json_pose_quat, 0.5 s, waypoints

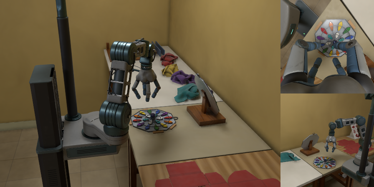R 342 175 175, 0 0 -100, 100 -4 0, 60, tips 0 -40 157, 39 0 158, 0 39 157, -40 0 158. Base. Camera 20 -1304 884, 17 89 -42, 98 -19 0
{"arm": {"position": [0.342, 0.175, 0.175], "rotation": [0.001, 0.722, 0.691, 0.000], "gripper": 0.060, "thumb": [0.000, -0.040, 0.157], "index": [0.039, 0.000, 0.158], "middle": [0.000, 0.039, 0.157], "ring": [-0.040, 0.000, 0.158]}, "base": [0.000, 0.000, 0.000]}

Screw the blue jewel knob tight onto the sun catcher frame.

{"done": true}
